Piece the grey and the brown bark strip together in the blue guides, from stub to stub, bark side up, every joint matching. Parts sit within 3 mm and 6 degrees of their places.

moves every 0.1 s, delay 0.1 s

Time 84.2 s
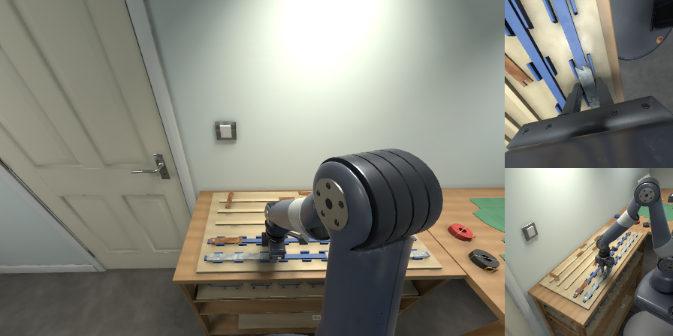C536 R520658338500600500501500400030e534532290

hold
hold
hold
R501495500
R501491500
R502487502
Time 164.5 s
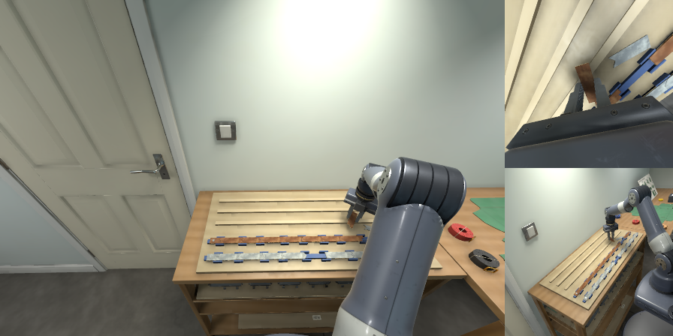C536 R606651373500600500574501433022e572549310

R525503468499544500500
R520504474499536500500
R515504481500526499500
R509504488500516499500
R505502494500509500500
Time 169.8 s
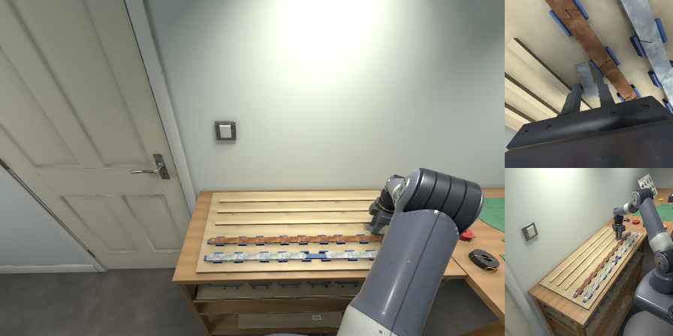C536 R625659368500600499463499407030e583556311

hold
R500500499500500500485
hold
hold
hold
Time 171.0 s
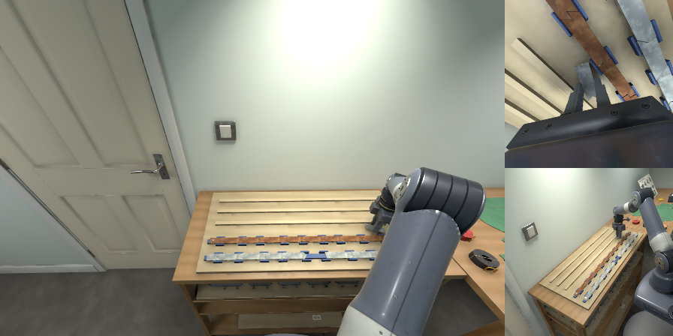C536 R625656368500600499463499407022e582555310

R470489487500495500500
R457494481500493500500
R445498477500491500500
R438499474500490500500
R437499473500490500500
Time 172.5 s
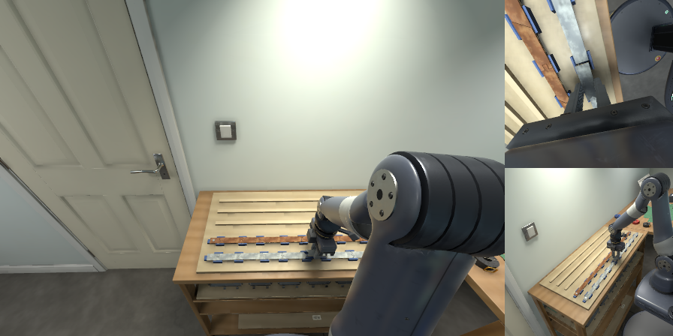C536 R557654339500600500501500400022e548531286

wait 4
R501500500
hold
hold
hold
R500503499
R499506499
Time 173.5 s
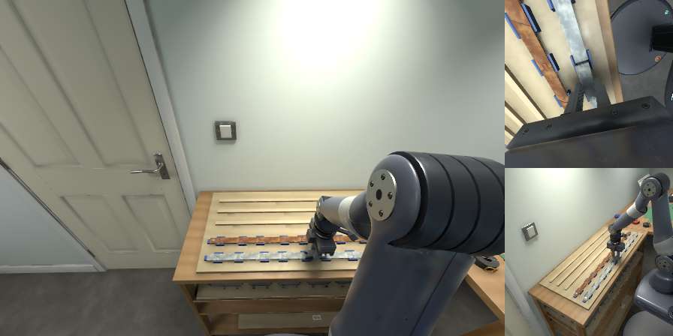C536 R557654339500600500501500400022e548531286

R499506500
R500504500
R501503500500499501500
R501503499
R500503499500500500500
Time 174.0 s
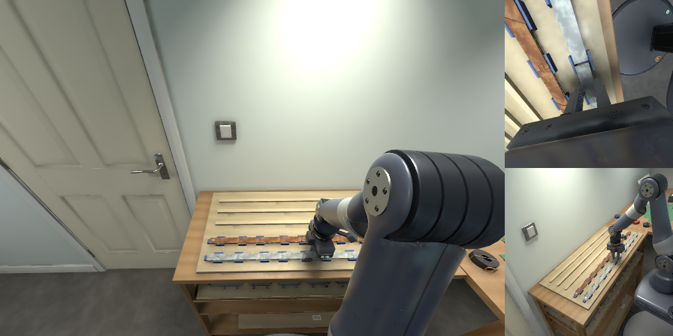C536 R557657339500600500502500400022e548532289

R500503499
hold
hold
R500501500500500500510
R500501500500500500508
hold
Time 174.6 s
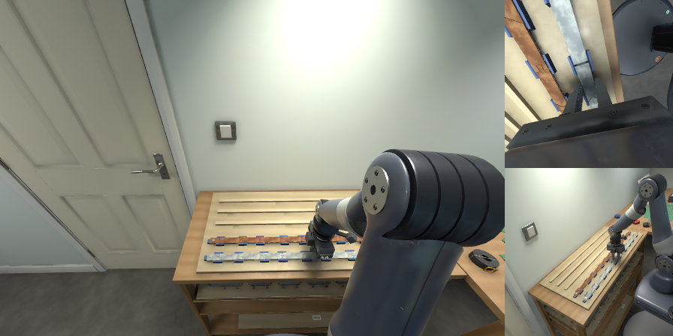C536 R557658339500600500502500400029e548532290

hold
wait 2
R501496499
R501492499
R500485500
R500478500500500500540
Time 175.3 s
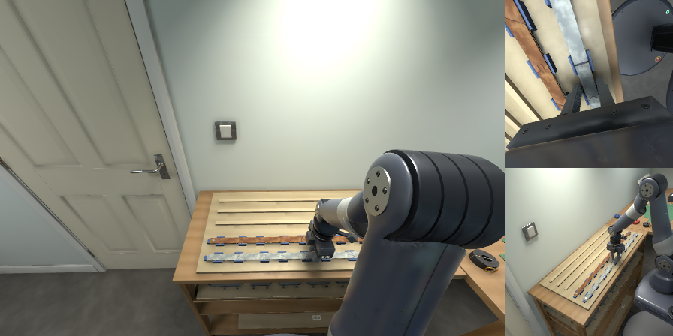C536 R557656339500600500502500400030e548532288

R500470500500500500540
R500463499500500500540
R500458499500500500537
R501456500
R501461500
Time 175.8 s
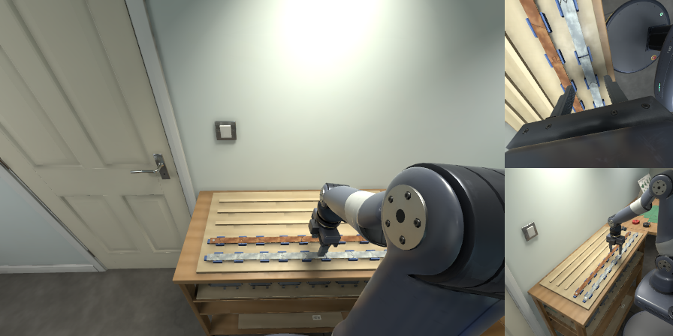C536 R557640339500600500502500400061e546528275

R500467499
R500476499
R500485500
hold
R500498500
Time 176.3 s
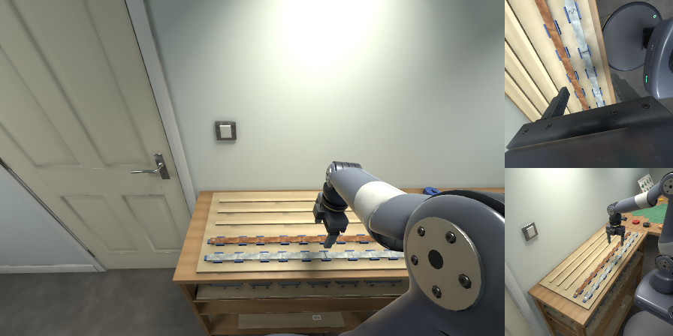C536 R557624339500600500502500400080e544526266

hold
hold
R505500500500500500460
R511500500500500500460
R521500500500500500460
R530502500500500500463
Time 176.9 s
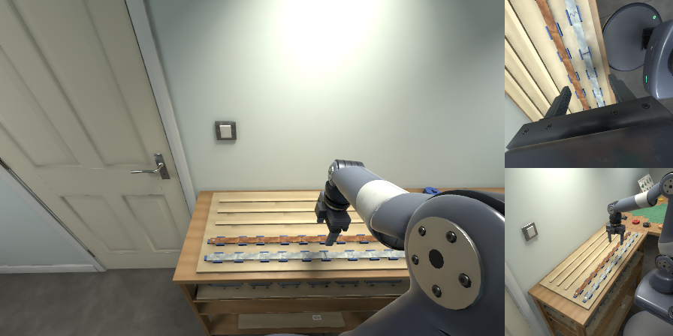C536 R559623339500600500502500400067e544526266

R539510500
R545521501
R548537501
R548549501
R546549500
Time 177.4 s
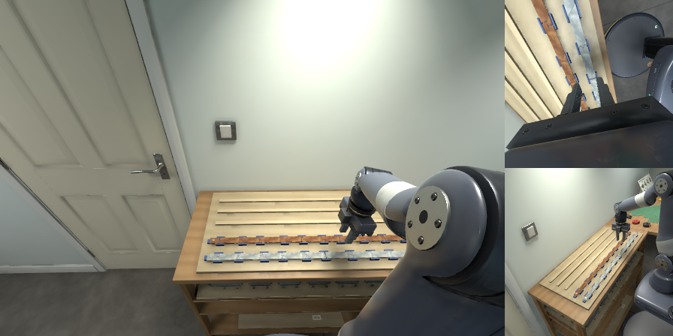C536 R579632340500600500502500400030e551528276

R543542500
R534528500
R525515500
R515505500
R508501499
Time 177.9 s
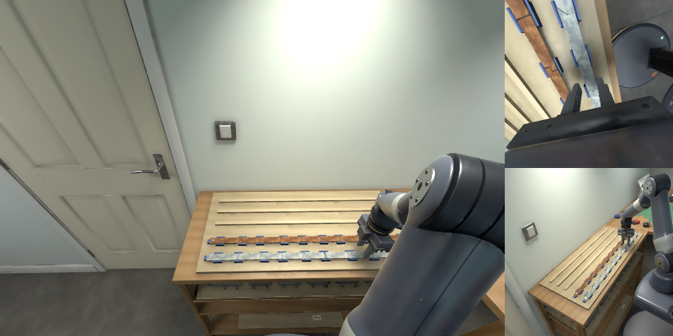C536 R599651340500600500502500400030e565535290

R503500500
hold
hold
hold
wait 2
R499499499
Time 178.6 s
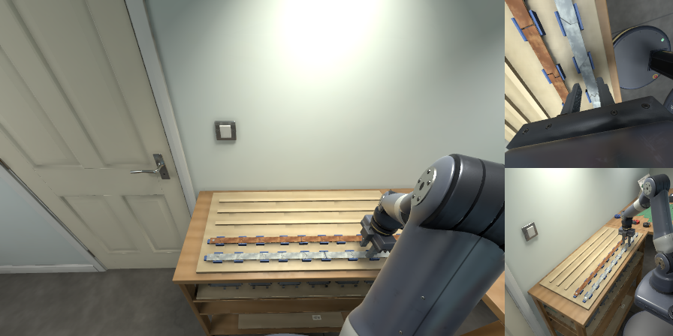C536 R601651340500600500502500400030e566535290

hold
R499500499
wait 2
R500503499
R499508499500501500500
R499511499
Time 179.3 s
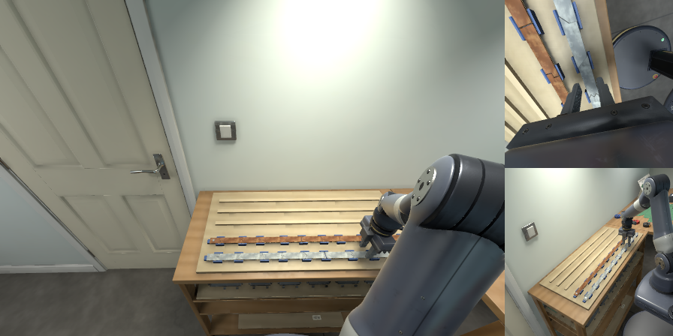C536 R601652340500600500502500400030e566536290

R500511499
R500510499
R500508499
R500505500
hold
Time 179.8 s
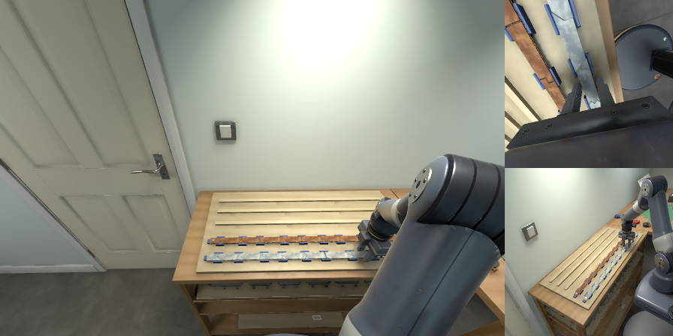C536 R601658339500600500501500400030e568537293

hold
R500500499500500500485
hold
hold
hold
hold
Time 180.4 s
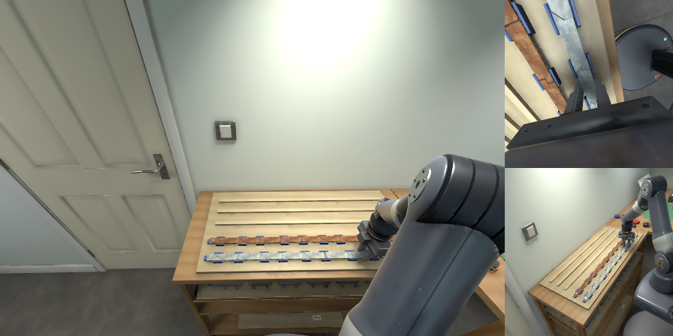C536 R601658340500600500501500400022e568538293

hold
R499499499500500500504
hold
R498499499
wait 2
R500500499500500500510
R500500499500500500508
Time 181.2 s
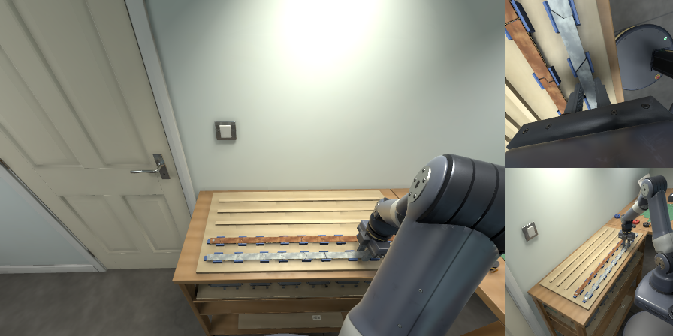C536 R600658339500600500501500400022e568538293

hold
hold
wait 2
R500496500
R500491500
R499485499
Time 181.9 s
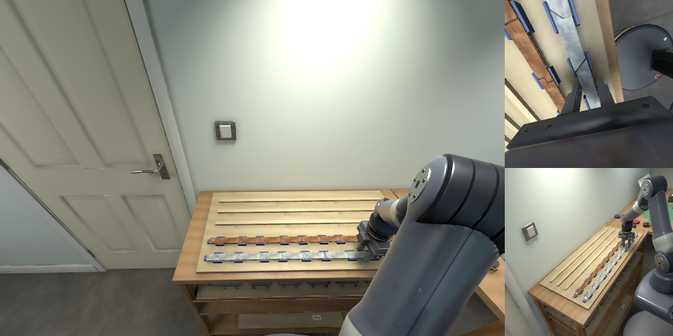C536 R600658339500600500501500400030e568537293

R499478499500500500540
R499469498500500500540
R498463497500500500540
R496458494500500500540
R495457492
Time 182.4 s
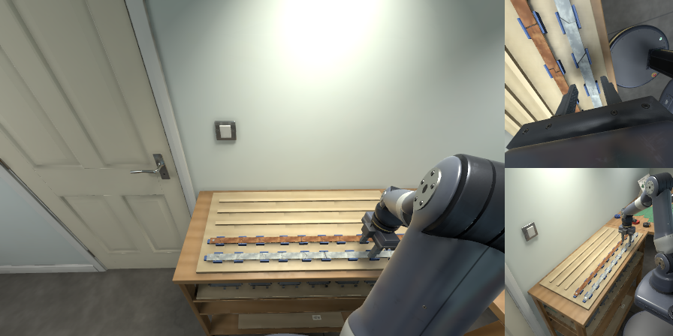C536 R600644339500600500501500400049e562533285

R495461492
R495467492
R496476494
R497486495
R498493498
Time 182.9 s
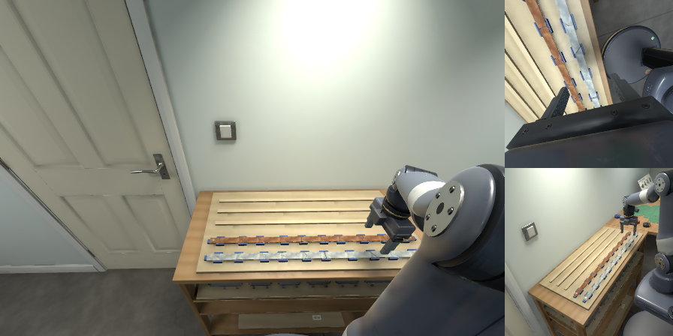C536 R597625335501600500501500400080e555528274

hold
R500500500
hold
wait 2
R501500500
hold
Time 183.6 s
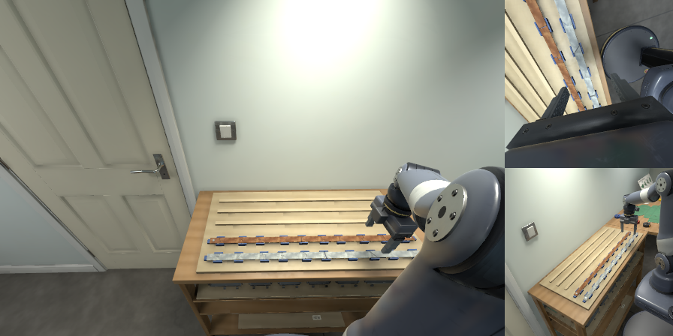C536 R597623334500600500501500400080e554528273

hold
hold
hold
hold
hold
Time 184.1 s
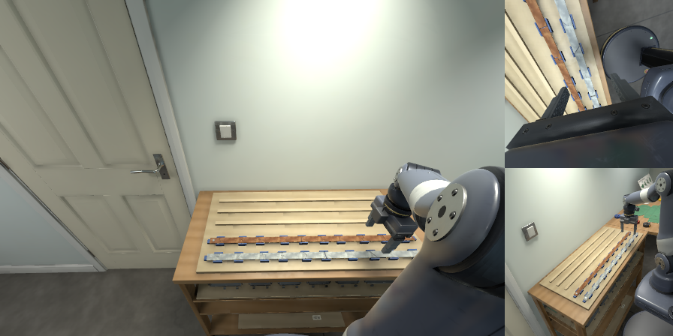C536 R597624335500600500501500400080e554528273

hold
hold
hold
hold
hold
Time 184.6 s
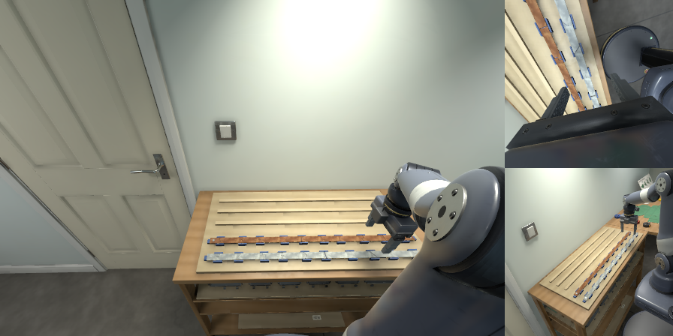C536 R597624335500600500501500400080e554528273

done
